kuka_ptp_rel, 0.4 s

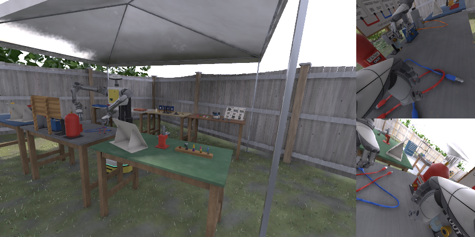R joints 94 46 -117 95 -140 2 -114, 617 -62 150, 8 19 -98, 56 80 20, 23, tips 15 31 134, 26 70 135, 7 71 135, -11 43 71. L joints 75 66 -110 116 -133 15 -128, 439 170 86, -16 -13 -98, -71 71 2, 24, tips 15 -31 134, 26 -71 136, 7 -71 135, -11 -43 71. Torso joints 835. Base. Camera 1855 1883 586, -90 -40 -19, -41 91 4

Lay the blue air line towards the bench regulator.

R: PTP_REL {A1 5.76, A2 -17.97, A3 -15.78, A4 -16.50, A5 -4.48, A6 -22.96, A7 13.21}
R: GRIP(23.3)
L: PTP_REL {A1 -0.04, A2 0.02, A3 0.06, A4 0.05, A5 -0.04, A6 0.06, A7 0.02}
L: GRIP(23.6)
